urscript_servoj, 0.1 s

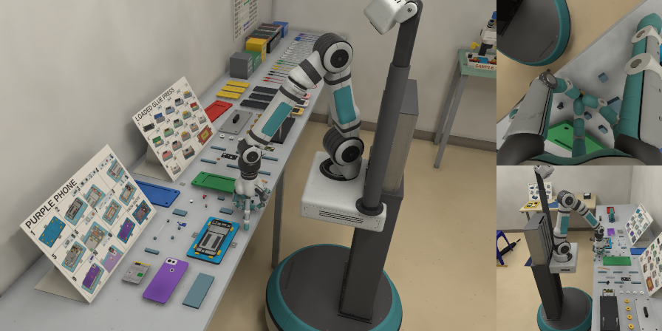R joints -32 8 138 0 34 37, 353 183 9, 0 0 -100, 100 -9 0, 8, tips 0 -12 132, 108 -35 134, 8 10 133, -7 8 132, -109 -36 132. Torso joints 521. Base. Camera 19 1341 1033, 23 -79 -57, -96 -29 1
servoj([-0.5569, 0.1324, 2.4107, -0.0035, 0.6001, 0.6539])
rq_move(243)
set_thumb([0.000, -0.012, 0.132])
set_index([0.108, -0.035, 0.134])
set_middle([0.008, 0.010, 0.133])
set_ring([-0.007, 0.008, 0.132])
set_little([-0.109, -0.036, 0.132])
set_torso([0.521])
set_base([0.000, 0.000, 0.0000])

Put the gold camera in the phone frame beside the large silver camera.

servoj([-0.5587, 0.1109, 2.4045, -0.0033, 0.6273, 0.6555])
rq_move(247)
set_thumb([0.000, -0.011, 0.131])
set_index([0.108, -0.035, 0.133])
set_middle([0.006, 0.009, 0.132])
set_ring([-0.006, 0.009, 0.132])
set_base([0.000, 0.000, -0.0004])
